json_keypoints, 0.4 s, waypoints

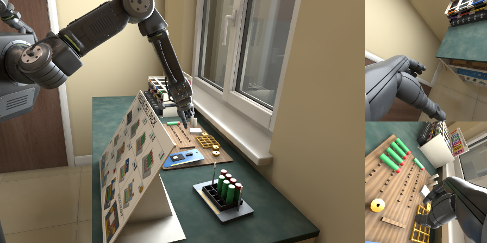R 432 -516 108, 12 -24 -96, 94 33 3, 14, tips 13 21 105, 13 58 105, 6 36 62, -8 34 55, -18 33 50. L 446 227 348, 0 0 -100, -100 0 0, 81, tips 13 10 103, 18 -89 104, 3 -90 105, -11 -90 102, -24 -88 86. Base. Camera -478 -746 500, 90 24 -38, 28 -96 6
{"right": {"points": [418.0, -487.0, 223.5, 416.1, -521.4, 107.2, 448.2, -510.2, 108.4], "thumb": [12.6, 20.6, 104.8], "index": [12.9, 57.8, 105.3], "middle": [5.6, 36.4, 61.9], "ring": [-8.1, 34.1, 55.2], "little": [-17.9, 32.8, 50.0]}, "left": {"points": [446.1, 227.2, 468.1, 395.7, 227.4, 348.1, 496.3, 227.5, 348.0], "thumb": [12.6, 10.3, 103.3], "index": [17.8, -89.1, 104.2], "middle": [3.4, -89.6, 105.2], "ring": [-10.6, -90.1, 102.1], "little": [-23.7, -87.9, 85.7]}, "base": [0.0, 0.0, 0.000]}

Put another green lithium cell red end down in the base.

{"right": {"points": [535.0, -368.2, 185.4, 550.0, -421.8, 77.8, 578.7, -403.6, 78.1], "thumb": [12.6, 20.7, 104.3], "index": [12.8, 57.7, 105.2], "middle": [5.6, 36.5, 62.1], "little": [-17.7, 32.8, 50.1]}, "left": {"points": [446.8, 228.9, 467.6, 396.2, 228.7, 347.7, 496.8, 228.8, 347.5]}, "base": [0.1, 0.0, 0.000]}
